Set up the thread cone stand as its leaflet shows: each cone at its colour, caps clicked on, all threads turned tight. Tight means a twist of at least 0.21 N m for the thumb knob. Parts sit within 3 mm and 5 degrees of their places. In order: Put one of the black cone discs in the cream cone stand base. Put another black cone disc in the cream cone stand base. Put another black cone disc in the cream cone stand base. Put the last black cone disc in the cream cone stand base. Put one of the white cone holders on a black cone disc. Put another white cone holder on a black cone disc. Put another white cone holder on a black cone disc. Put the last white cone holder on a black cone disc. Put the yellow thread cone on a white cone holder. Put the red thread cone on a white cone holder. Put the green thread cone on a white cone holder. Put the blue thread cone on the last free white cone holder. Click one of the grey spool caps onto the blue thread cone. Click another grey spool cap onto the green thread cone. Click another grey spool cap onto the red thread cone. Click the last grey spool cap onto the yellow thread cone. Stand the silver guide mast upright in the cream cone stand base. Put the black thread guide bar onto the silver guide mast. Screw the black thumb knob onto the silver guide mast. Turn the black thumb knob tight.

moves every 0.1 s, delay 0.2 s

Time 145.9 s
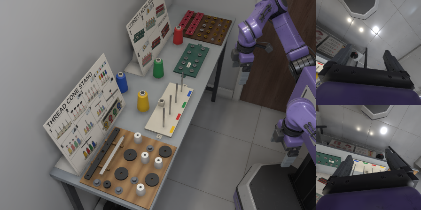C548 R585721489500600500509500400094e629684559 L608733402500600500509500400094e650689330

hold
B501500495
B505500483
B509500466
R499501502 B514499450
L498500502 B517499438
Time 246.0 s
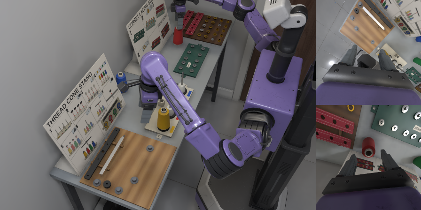C548 R531751626500600500513500401071e609710596 L489707426483598498488500599065e547690369

R500529500
R500523499
R500518500
hold
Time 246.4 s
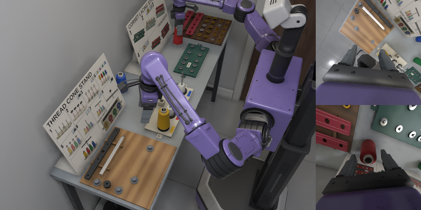C548 R531761626500600500513500401071e610713597 L489707426483598498488500599065e547690369

R501506500
hold
hold
hold
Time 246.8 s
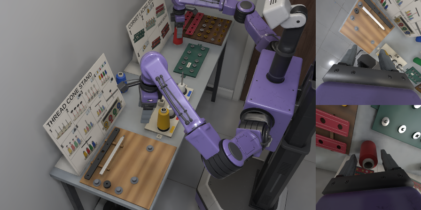C548 R531766626500600500513500401071e610715598 L489708426483598498488500599065e547690369

R500500500500500500471
hold
hold
hold
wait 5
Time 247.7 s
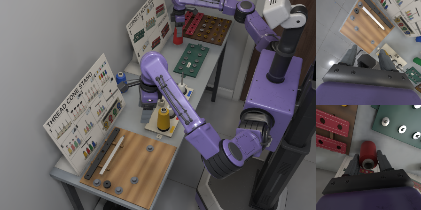C548 R531766626500600500513500401049e611715598 L489708426483598498488500599065e547690369

R500499500500500500492
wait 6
R500490498500499500504 L500500500
R499480493500498500500e500496499
R497471480500496500500
R496468465500495500500
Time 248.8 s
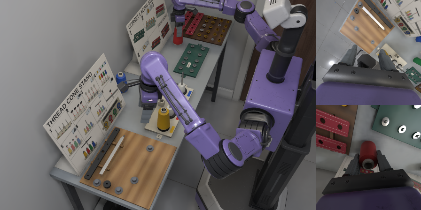C548 R531766626500600500513500401049e611715598 L489708426483598498488500599065e547690369

R495469450500494500500
R494473439500493500500
R493476433500493500500e500486496
R492478431500493500500e496486494
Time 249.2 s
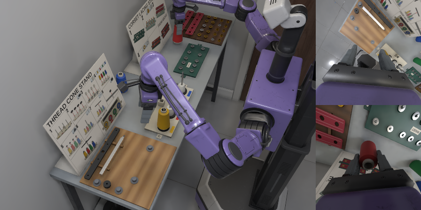C548 R530756617500600500518500402049e612711597 L489708427483598498488500599065e547690370

R492478430499493499500e493486492
R492478430499493499500e487483489
R493478430499493499500e486481487
R493478430500493500500e484480485
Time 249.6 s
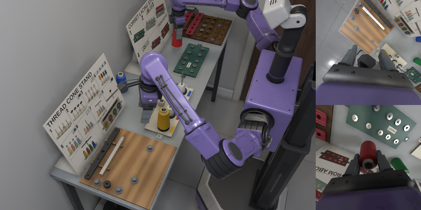C548 R528750598499600501524501403049e611706596 L489708426483598498488500599065e547690370

R493478430500493500500e482480483
R492478430499493500500e479480480
R492478430499494500500e477480477
R492478430499494500500e477479474
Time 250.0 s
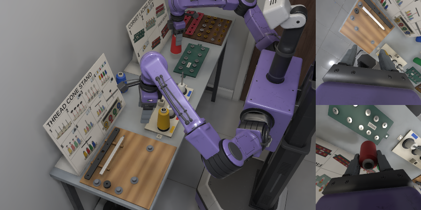C548 R525742573500600501533501406049e606700591 L489708426483598498488500599065e547690370

R492478430500494500500e476479471
R493478431500493500500e475480468
R493478431500493500500e475481465
R493478431499493500500e476482462
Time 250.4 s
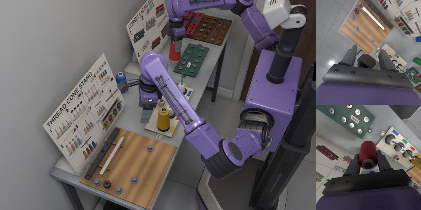C548 R523736553500600500538500408049e599693583 L489708426483598498488500599065e547690370

R492478431499493500500e476483459
R492478431500493500500e477485456
R493478431500493501500e477486452
R493478430500494501500e479488449
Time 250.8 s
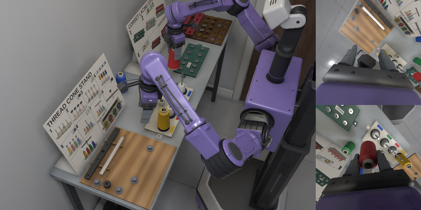C548 R521728530500600500545500411049e591687571 L489708426483598498488500599065e547690370

R493479430499493501500
R493482432499493500500
R493497440499493500500
R495514451500493500500
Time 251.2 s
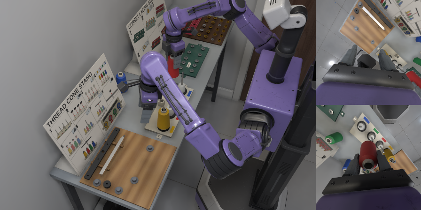C548 R518721508500600501552500415049e583683555 L489708426483598498488500599065e547690370

R496525469500494501500e487512486
R498527485
R499520496
hold
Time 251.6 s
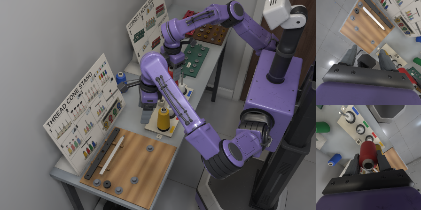C548 R516722487500600501559500420049e579683541 L489708426483598498488500599065e547690370

hold
hold
hold
hold
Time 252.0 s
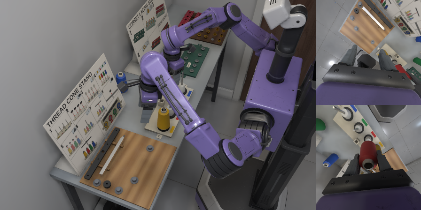C548 R516727486500600500561500420049e577685543 L489708426483598498488500599065e547690370

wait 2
R500505500
R500511500500500499500
R500520500
R500526500
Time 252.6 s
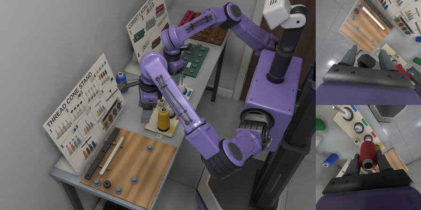C548 R516727486500600500561500420049e577686543 L489708426483598498488500599065e547690370

R500536500e493515511
R500543500
R500548501
R500548501
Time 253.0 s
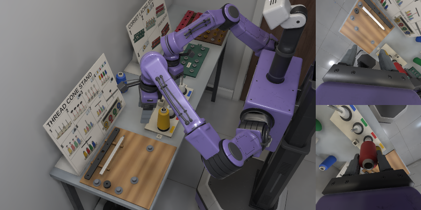C548 R516735486501600500561500420049e576688544 L489708426483598498488500599065e547690370

R501543500e492518509
R501535500
R501527500
R501521500
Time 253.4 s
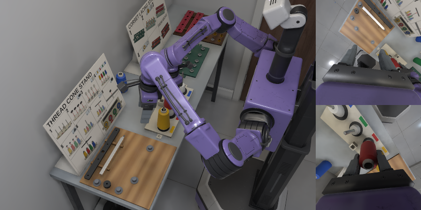C548 R516751487501600500561500420049e573694548 L489708426483598498488500599065e547690370

R501517500
R500514500
R500510500
hold
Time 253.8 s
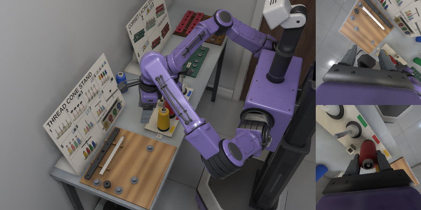C548 R516759487501600500561500420049e571698549 L489708426483598498488500599065e547690370

hold
hold
R500501500499500500515
hold
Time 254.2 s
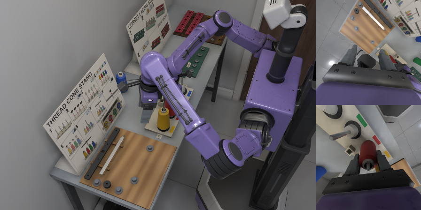C548 R516761486500600500561500420049e571698549 L489708426483598498488500599065e547690370

hold
hold
R501499500
hold
hold
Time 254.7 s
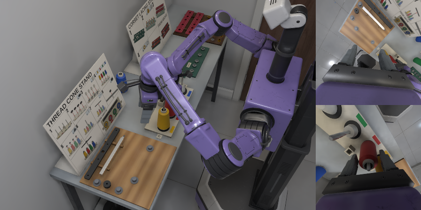C548 R516762486500600499561499420064e571699550 L489708426483598498488500599065e547690370

hold
R500490500501498500500
R500478501501496500500e503494498
R499462505500493500500e506489500
R498452513500491500500e508487503
R495449527500488500500e511486511
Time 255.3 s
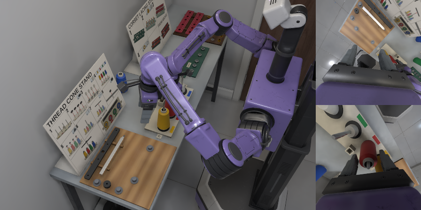C548 R516760487500600500561500421064e571698549 L489708426483598498488500599065e547690370

R492454542500486500503e512490519
R489468557500486500500e512498528
R488484566500486500500e511506534
R487497571500487500500e511513537
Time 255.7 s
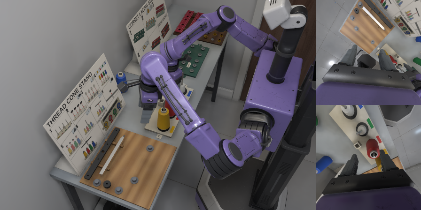C548 R514744493500600500571500429067e574694552 L489707426483598498488500599065e547690370

R487504572500488500500e510516535
R487508572501489500500e510518532
R487509572501489500503e510518529
R487509572501489500500e509519526
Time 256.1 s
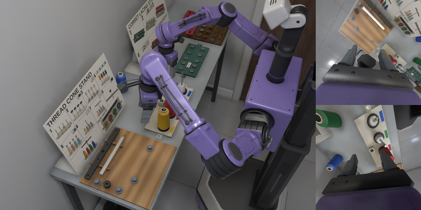C548 R510740515500600499581499441067e578697564 L489708426483598498488500599065e547690370

R487509572500489500500e508518523
R488511568500490500500e506518519
R489512561501491500500e506518515
R492517544501492500500
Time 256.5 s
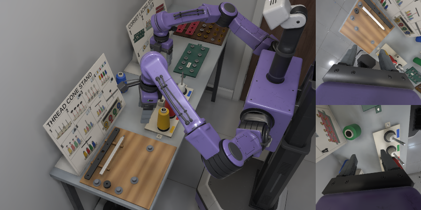C548 R506743538500600499588500452070e581703573 L489708426483598498488500599065e547690370

R496520527501494500500
R498516512
hold
R500503501
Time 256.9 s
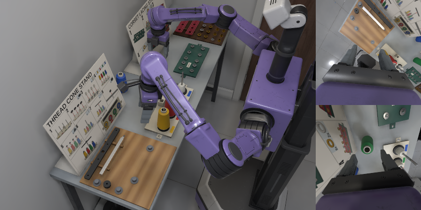C548 R503748555501600500592499460070e582708577 L489708426483598498488500599065e547690370

hold
hold
hold
hold
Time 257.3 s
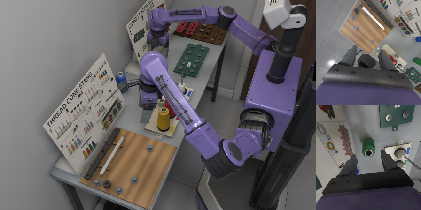C548 R503750556500600500592500461070e582709577 L489708426483598498488500599065e547690370

R500506499
R501514498
R501524498
R501530499
R500532500500500501500
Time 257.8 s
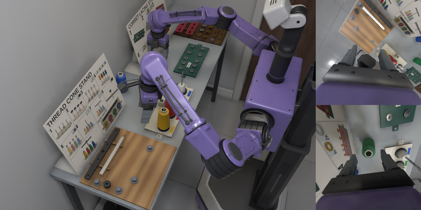C548 R503753556500600500592500461070e582710578 L489708426483598498488500599065e547690370

R500529500e501517506
R500524500
R501518500
R500512500
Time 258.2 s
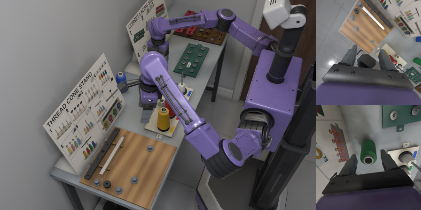C548 R503762555500600500592500461070e583714580 L489708426483598498488500599065e547690370

hold
R500502500
hold
R501500500500500500472
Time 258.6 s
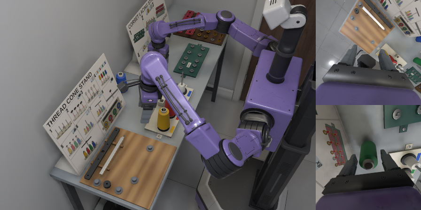C548 R503766556500600500592500462070e583717580 L489708426483598498488500599065e547690370

hold
hold
hold
hold
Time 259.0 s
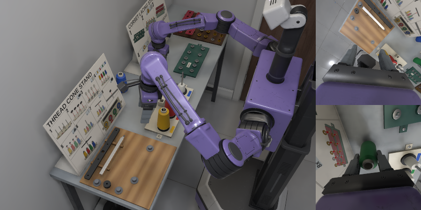C548 R503766556500600500592500461049e583717581 L489708426483598498488500599065e547690370

R500499500500500500492
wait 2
R503494493500498500504
R506487486500496500500
R510478475500493500500
R514469466500491500500
R517463458500488499500e499481493
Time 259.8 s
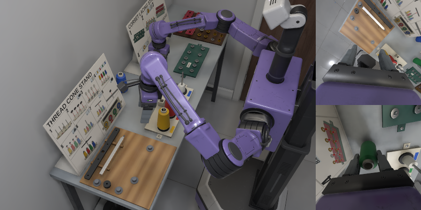C548 R503765554500600500593500463049e583716581 L489708427483598498488500599065e547690370

R519459453500487499500
R520457451500486499500
R521457449499486500500
R521456449499486500500
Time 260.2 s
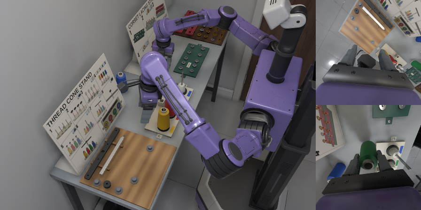C548 R509752540500600500597500476049e583710579 L489708426483598498488500599065e547690370

R522456449499486500500e496474480
R521456450500486500500e496474477
R521457450500485500500e495475474
R520460452500486499500e496475473
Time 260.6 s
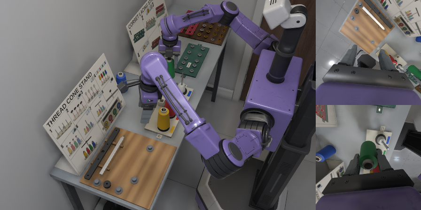C548 R516738523499600500600500491049e582701574 L489708426483598498488500599065e547690370

R518466457500487499500
R513483469500489500500
R508500481500492500500
R504507491
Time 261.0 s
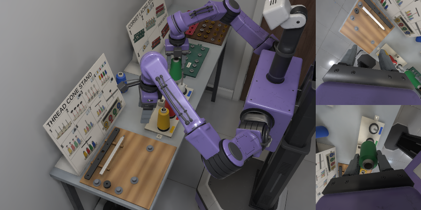C548 R522726508500600500600500507049e581693565 L489708426483598498488500599065e547690370

R501506497
hold
hold
hold
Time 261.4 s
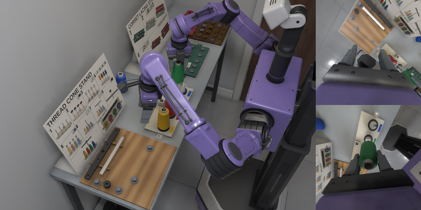C548 R524727505500600500599500512049e580693563 L489708427483598498488500599065e547690370

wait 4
R501500500
hold
hold
R500500501
hold
hold
R500507500
R500515500
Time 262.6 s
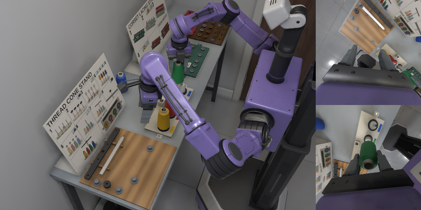C548 R524728505500600500599500512049e580693564 L489708426483598498488500599065e547690370

R500527500
R500536500e494523511
R500547500e492530512
R500553500e492533512
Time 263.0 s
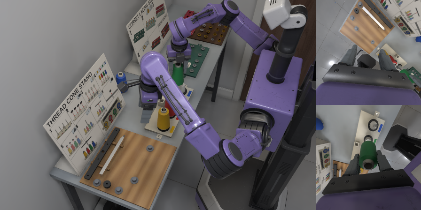C548 R524730505500600500599500512049e580695565 L489708426483598498488500599065e547690370

R500552500e493531510
R500547500
R501537500
R501528500
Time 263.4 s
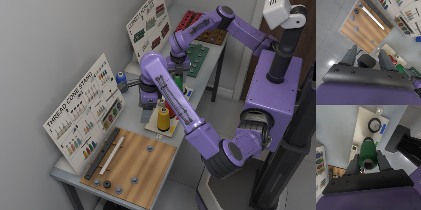C548 R523748505500600500599500512049e577705568 L489708426483598498488500599065e547690370

R501522500
R500518500
R500512500
hold
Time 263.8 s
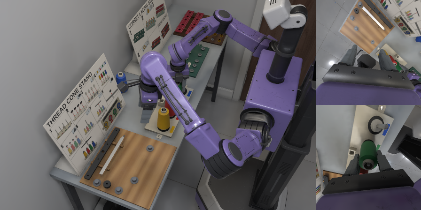C548 R523758505500600500599500512049e576711570 L489708426483598498488500599065e547690370

hold
hold
R501500499500499500515
hold
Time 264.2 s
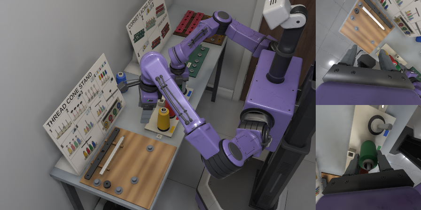C548 R523761505500600500599500512049e576712570 L489708426483598498488500599065e547690370

hold
R500500500
hold
hold
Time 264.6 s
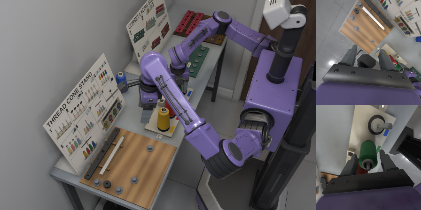C548 R523761505500600500599500513064e576712570 L489708426483598498488500599065e547690370

R500491500e501497500 L499503509500501501500
R500480501e502492499 L497507519500503502500
R501464504500499500500e505482499 L494512534500505504500
R504454510501496500500e509476501 L492516545500506505500
R510452524502494501500e517475511 L490519556500507506500
R516456539503492501500e525479521 L489522562500508507500
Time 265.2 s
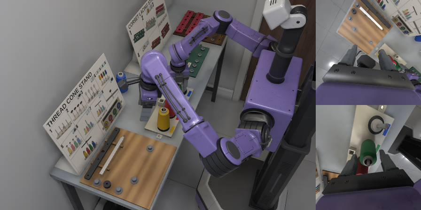C548 R524756505500600500599500513064e576710570 L488709431481598498490500600065e545690371

R521463552503491501500e533484530 L489524566500509508500
R524467559503490500500e538488533 L489524568501509508503
R525470560503490500500e540491533 L488524568501509508500
R525470560504491500500e541493530 L488524568501509508500
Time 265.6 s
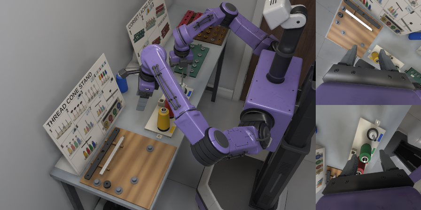C548 R527743513499600502598501520064e583703576 L485715447475597499497501600065e538688381

R525470560504491500500e542494528 L488524568502510508500
R525471561504491500500e543495525 L489524568502510508500
R526471561503491500500e543497523 L489523568502510508500
R525471561503491501500e544496519 L488524568502509508500
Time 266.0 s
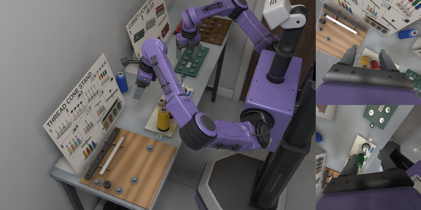C548 R534733532497600505595501530064e597700586 L481723469467594501507501600068e531687394

R525471561503491501500e546492515 L488523568502509508500
R525471561503491501500e547487510 L488524568503509508500
R525470561503490501500e548486507 L487523568503509508500
R525470561504490501500e546486503 L484524567503510508503
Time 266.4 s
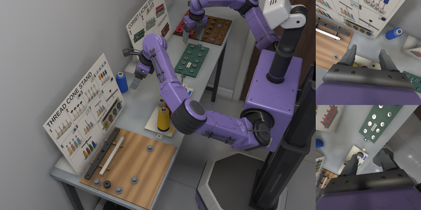C548 R543722554495600508591501541064e611699593 L477731493459591507519501598068e525689410

R525470561503491501500e543487500 L476525563503510509500
R525471560503491501500e539489499 L468526558503510509500
R524473557503492501500 L461525548504509508500
R521478552503492501500 L458522538503508507500
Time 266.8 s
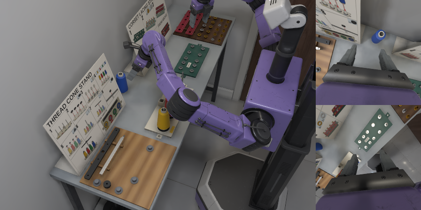C548 R551713574492599511586501551064e626695595 L472739515453587514529501596068e523695427

R516492539503493501500e519504502 L461518526503506505500
R510505524 L468513517502504504500
R505510512502497500500 L480508509
hold
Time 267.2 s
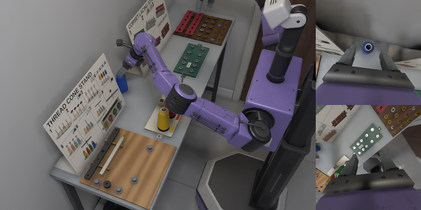C548 R558705591490599512581501558064e635694595 L460747529448583521537500593071e522704441

R500503501
hold
hold
L499500500
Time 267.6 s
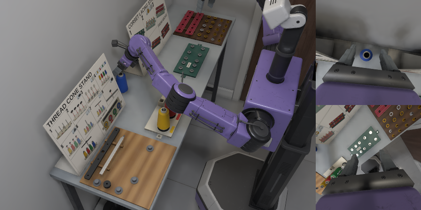C548 R559708594489598514580500561064e637696596 L455749531447582522539500592071e522707444

hold
hold
hold
L501507499
L501514499
